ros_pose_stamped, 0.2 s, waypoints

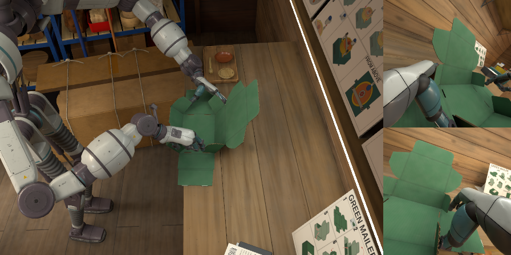R 675 -148 65, 18 25 -95, 97 -17 14, 58, tips 20 4 153, 21 111 155, 9 55 93. L 724 100 31, -16 -86 -49, -98 18 0, 119, tips 21 32 141, 29 -146 143, 6 -148 143. Base. Camera 826 -1171 1278, -9 68 -73, 100 8 -5
right_pose: {position: {x: 0.6749, y: -0.1484, z: 0.0650}, orientation: {x: -0.752, y: -0.641, z: -0.150, w: 0.036}}
right_gripper: {position: 0.0584}
right_thumb: {thumb_x: 0.0201, thumb_y: 0.0040, thumb_z: 0.1529}
right_index: {index_x: 0.0211, index_y: 0.1108, index_z: 0.1545}
right_middle: {middle_x: 0.0086, middle_y: 0.0547, middle_z: 0.0930}
left_pose: {position: {x: 0.7239, y: 0.1005, z: 0.0312}, orientation: {x: 0.553, y: -0.662, z: 0.323, w: 0.389}}
left_gripper: {position: 0.1190}
left_thumb: {thumb_x: 0.0211, thumb_y: 0.0325, thumb_z: 0.1407}
left_index: {index_x: 0.0288, index_y: -0.1456, index_z: 0.1427}
left_middle: {middle_x: 0.0057, middle_y: -0.1484, middle_z: 0.1432}
base: {forward: 0.0000, left: 0.0000, turn_left: 0.000}

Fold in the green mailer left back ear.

right_pose: {position: {x: 0.6819, y: -0.1124, z: 0.0640}, orientation: {x: -0.751, y: -0.642, z: -0.148, w: 0.036}}
right_gripper: {position: 0.0592}
right_thumb: {thumb_x: 0.0215, thumb_y: 0.0033, thumb_z: 0.1531}
right_index: {index_x: 0.0214, index_y: 0.1109, index_z: 0.1546}
right_middle: {middle_x: 0.0086, middle_y: 0.0547, middle_z: 0.0931}
left_pose: {position: {x: 0.7230, y: 0.0993, z: 0.0305}, orientation: {x: 0.553, y: -0.663, z: 0.322, w: 0.389}}
left_thumb: {thumb_x: 0.0211, thumb_y: 0.0315, thumb_z: 0.1407}
left_index: {index_x: 0.0295, index_y: -0.1461, index_z: 0.1424}
base: {forward: -0.0001, left: 0.0000, turn_left: 0.000}
